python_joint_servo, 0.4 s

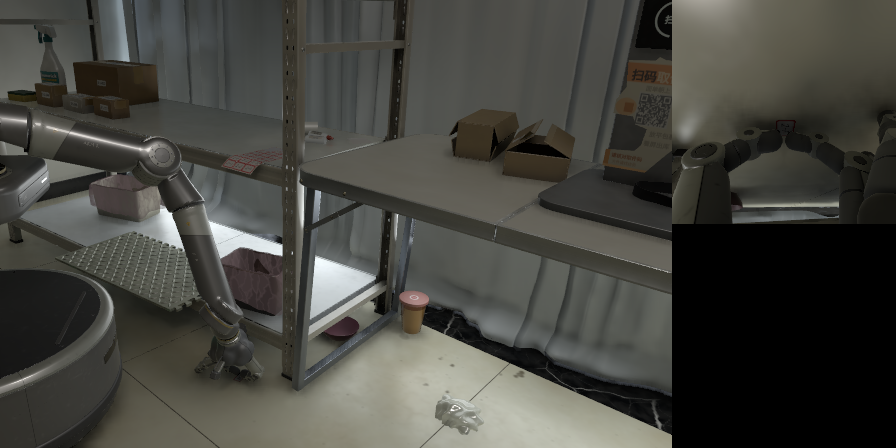R joints -21 101 -30 74 -54 -55 -30, 598 76 10, 14 37 -92, -85 52 8, 2, tips 0 -14 157, 30 116 164, 0 12 159, -30 112 168. Torso joints 327. Camera 614 -1237 957, 17 92 -36, 99 -16 3
arm.servo_j([-0.371, 1.770, -0.531, 1.288, -0.949, -0.957, -0.531])
arm.gripper.move(0.002)
arm.move_thumb(0.000, -0.014, 0.157)
arm.move_index(0.030, 0.116, 0.164)
arm.move_middle(0.000, 0.012, 0.159)
arm.move_ring(-0.030, 0.112, 0.168)
torso.move(0.327)

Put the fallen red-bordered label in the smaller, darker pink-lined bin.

arm.servo_j([-0.511, 1.717, -0.613, 1.380, -1.079, -0.879, -0.456])
arm.gripper.move(0.029)
arm.move_thumb(0.000, -0.028, 0.157)
arm.move_index(0.030, 0.124, 0.158)
arm.move_middle(0.000, 0.025, 0.160)
arm.move_ring(-0.030, 0.122, 0.160)
